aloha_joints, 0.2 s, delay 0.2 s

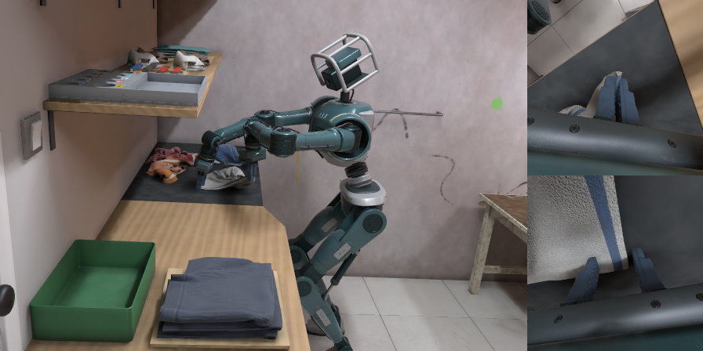R joints 85 -14 -100 33 -98 78 -119, 602 43 816, 19 -11 -98, 22 97 -6, 44. L joints 93 37 -94 114 91 -87 32, 395 111 883, 0 0 -100, 71 71 0, 4. Torso joints 318. Base. Camera 475 2026 1516, -6 -95 -31, -100 5 6
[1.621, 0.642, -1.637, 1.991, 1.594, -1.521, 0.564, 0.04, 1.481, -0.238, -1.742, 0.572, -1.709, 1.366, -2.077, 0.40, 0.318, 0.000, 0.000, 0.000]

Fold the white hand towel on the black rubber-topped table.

[1.621, 0.641, -1.637, 1.989, 1.595, -1.522, 0.565, 0.00, 1.471, -0.250, -1.744, 0.547, -1.707, 1.365, -2.100, 0.33, 0.317, 0.000, 0.000, 0.000]
